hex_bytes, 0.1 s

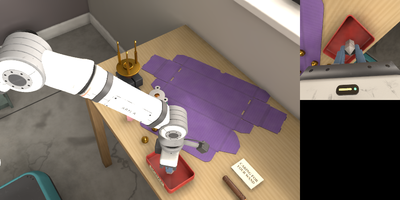R 55 869 442, 1 100 0, -20 0 -98, 25. Camera 926, -1 78 62, 100 1 0

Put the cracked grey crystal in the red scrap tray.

8027FE81E800800800D48
